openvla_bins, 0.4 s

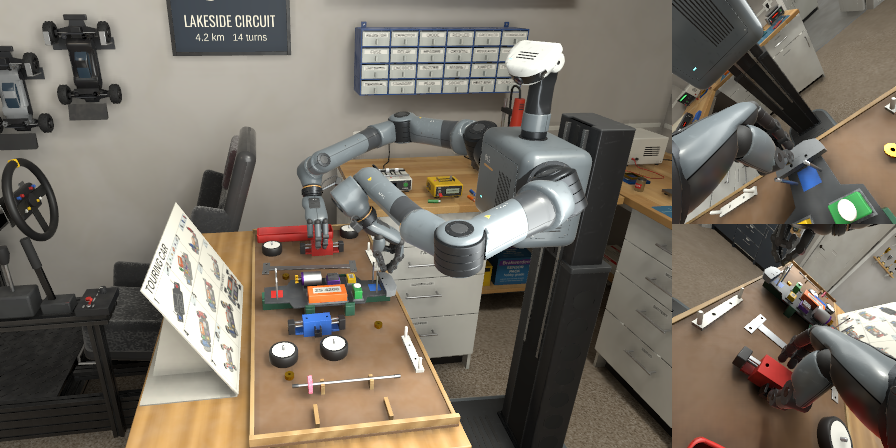R -48 50 1543, 0 91 41, 14 41 -90, 45, tips 17 15 124, 26 77 125, 6 77 124, -13 40 67. L 132 111 1294, -2 91 41, -99 5 -15, 0, tips 17 -40 123, 24 -55 124, 6 -55 124, -13 -41 60. Base. Camera 737, 1 -91 -41

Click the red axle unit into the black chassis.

128 128 128 128 128 128 91 128 129 128 128 127 128 128 126 128 128 128 127 123 117 107 130 103 117 8 128 128 128 128 128 128 128 128 128 128 127 129 128 128 128
